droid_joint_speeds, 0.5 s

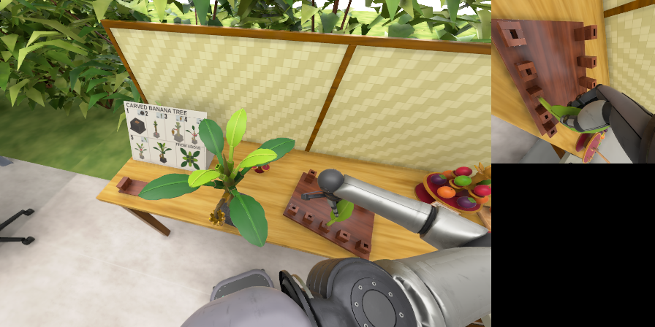R joints 96 102 61 128 -128 -95 60, 248 -409 161, -64 -13 -76, 62 -67 -41, 4, tips 13 29 105, 18 45 106, 4 46 105, -11 43 103. Torso joints 839. Base. Camera 122 -25 745, 59 -18 -79, -29 -96 0

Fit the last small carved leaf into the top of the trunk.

[0.10, 0.08, 0.17, 0.07, 0.10, -0.20, -0.13, 1.00, 0.000, 0.000, 0.000, 0.000, 0.000, 0.000, 0.000, 0.000, 0.000, 0.000, 0.000, 0.000, 0.000, 0.000, 0.000, 0.000]
